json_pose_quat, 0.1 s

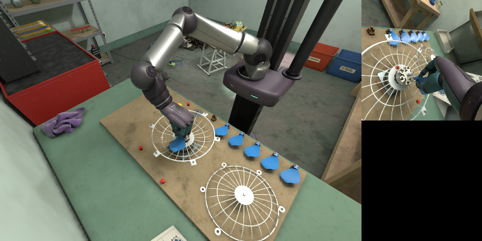R 559 11 155, 17 8 -98, -48 87 -1, 4, tips 14 31 125, 16 57 126, 7 44 66, -10 42 58, -21 41 53. Base. Camera 795 263 626, -45 -48 -76, -70 71 -3
{"arm": {"position": [0.559, 0.011, 0.155], "rotation": [0.092, -0.250, 0.964, 0.017], "gripper": 0.004, "thumb": [0.014, 0.031, 0.125], "index": [0.016, 0.057, 0.126], "middle": [0.007, 0.044, 0.066], "ring": [-0.010, 0.042, 0.058], "little": [-0.021, 0.041, 0.053]}, "base": [0.000, 0.000, 0.000]}

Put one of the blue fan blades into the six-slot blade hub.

{"arm": {"position": [0.559, 0.011, 0.152], "rotation": [0.096, -0.250, 0.963, 0.017], "gripper": 0.000, "thumb": [0.015, 0.037, 0.123], "index": [0.017, 0.051, 0.124], "middle": [0.007, 0.044, 0.065]}}
